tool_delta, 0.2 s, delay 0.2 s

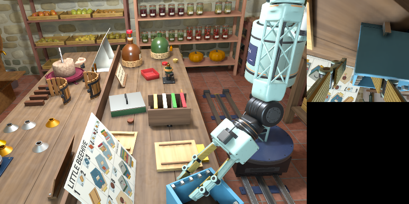R 95 637 544, -72 60 -34, 42 0 -91, 66. Base. Camera 706, -2 50 86, 100 4 0

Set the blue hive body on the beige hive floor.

R500500500500500500442
